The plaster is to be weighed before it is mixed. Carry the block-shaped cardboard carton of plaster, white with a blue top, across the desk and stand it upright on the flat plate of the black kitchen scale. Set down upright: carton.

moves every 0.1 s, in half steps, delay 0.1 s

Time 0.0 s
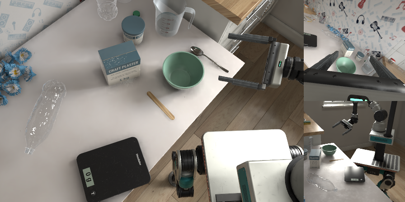C566 R569675366408523531522465591128e633571334

hold
R487502504499500499500
R469504509499498496500
R441510517496494487500
R414514525493488476500
R394518530490482468500
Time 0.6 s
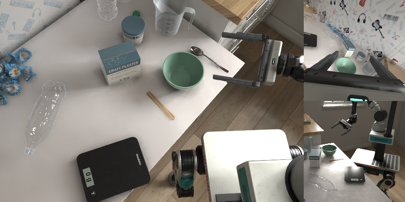C566 R563676368408527529519465592128e630571334

R384516535488480463500
R383516536488480460500
R383514536488480458500
R384512538488482458500
R386514539488482458500
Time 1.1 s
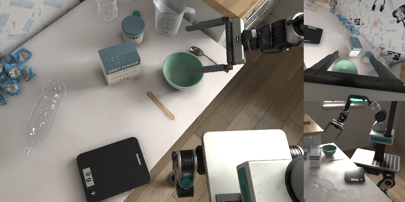C566 R539680375416553511495472596128e612564329

R386514539488482460500
R386516536488482460500
R387520535488482460500
R387526532488482460500
R391536528488482460500
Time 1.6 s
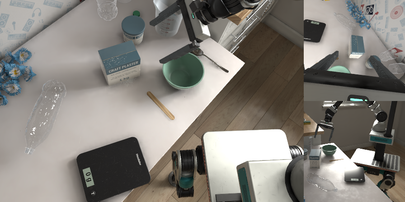C566 R512684384437577492472487595128e586572329

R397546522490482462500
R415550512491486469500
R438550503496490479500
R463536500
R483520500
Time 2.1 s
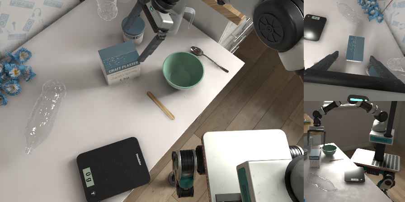C566 R496694386456588481461500592128e567591332

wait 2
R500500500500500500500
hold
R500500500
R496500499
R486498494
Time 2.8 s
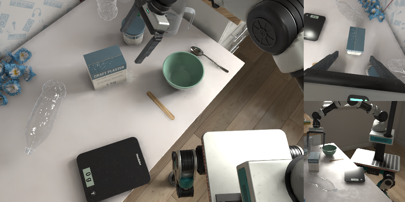C566 R495694386456588481461500592128e566592332

R472498489
R453496482
R443496478
R446496478e472514483
R459498482e477512486
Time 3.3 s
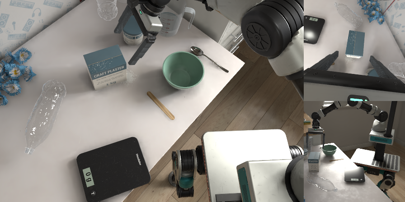C566 R487694383456588481461500592128e562594330

R476500490e486508492
Re494504497
hold
hold
R490518496
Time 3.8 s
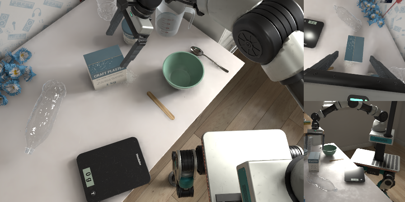C566 R483694382456588481461500592128e560595329

R480540492
R465572485
R455590481
R452598478
R453594479
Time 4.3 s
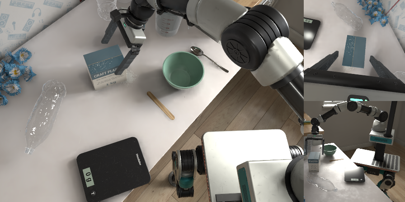C566 R477706379456588481461501592128e557603330

R462576485
R470554487
R482530493
hold
hold
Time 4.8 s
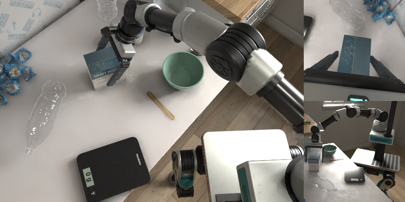C566 R470719376456588481461500592128e552616330

hold
hold
R501500501499500501460
R501500501499500501460
R501500501500500500460
R500500500500500500460
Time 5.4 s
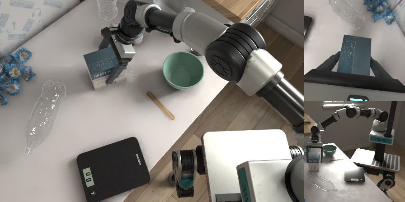C566 R470719376455587481461501592086e553617330

R500500500500500500490
R500500500500500500490
R500494500500500500490
R500482500
R500464500
R500440500
